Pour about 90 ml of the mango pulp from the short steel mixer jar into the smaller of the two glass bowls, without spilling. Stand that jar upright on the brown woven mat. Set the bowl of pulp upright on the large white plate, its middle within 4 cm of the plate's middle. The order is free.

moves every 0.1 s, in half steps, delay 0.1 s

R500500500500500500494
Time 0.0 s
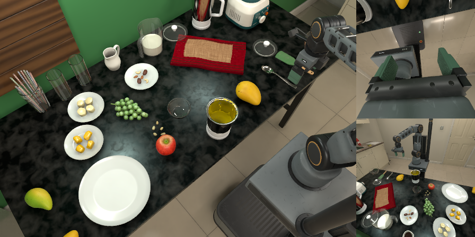C559 R612691410499600500577500564094e624624328

R486504502499498502500
R463512506496494503484
R438520512495490502500
R416528517494486504481
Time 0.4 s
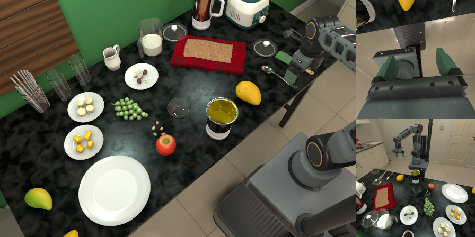C559 R605693411498600498574502567078e624623333

R404534518493484505500
R400538518492484507491
R397542519490484506500
R399544519490482506494
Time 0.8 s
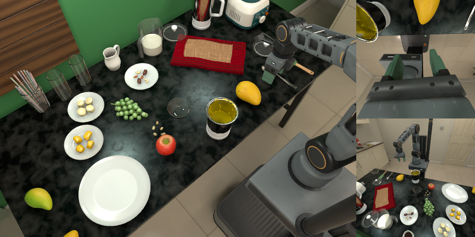C559 R583701415496600491566510575060e619623348

R399546519492482507500
R400548518492484507495
R401550516492484507500
R402552518492484507496
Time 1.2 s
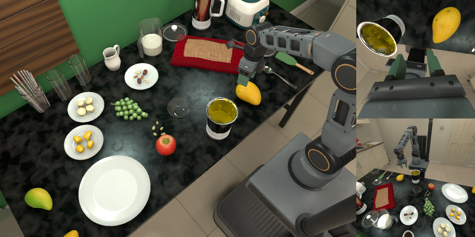C559 R562711419493598484555517582049e607628363

R404552518492484507500
R404554518492484507500
R406558518492484507500
R406560518492484507497
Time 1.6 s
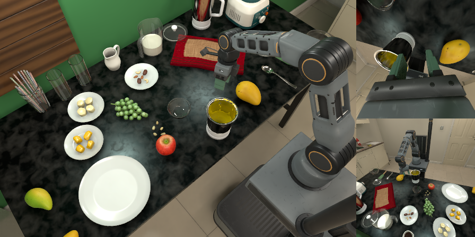C559 R541723423492597476544525586045e593637376

R409560518494486508500
R412558517494486508500
R421554515493486505500
R431548513494490504500
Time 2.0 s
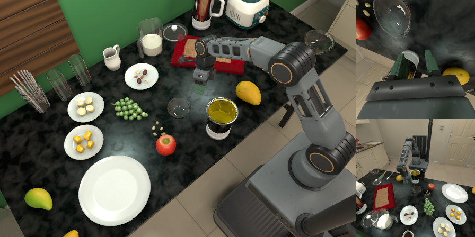C559 R522735426491595470533531589042e580653385

R448538510496492504500
R465528507497494505500
R479516505
R490506502
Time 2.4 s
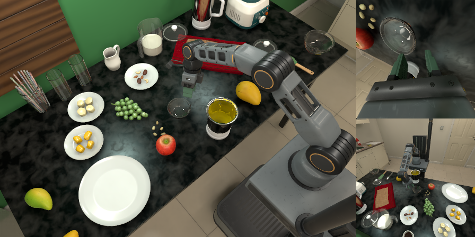C559 R514741427490594467528534590042e574662389

hold
hold
R499500502
R487510500
R475522497
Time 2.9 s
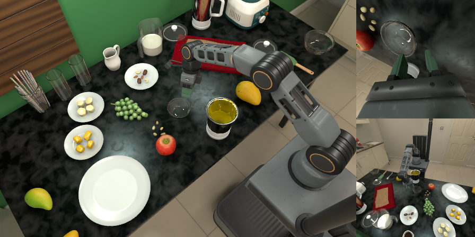C559 R513741428490594467528534590042e573664389

R472536493
R477544489
R485546486
R491542487
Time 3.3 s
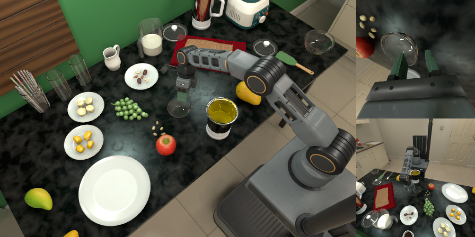C559 R507750426490594467528534590042e569670390

R496532489
R497524492
R498512495
hold
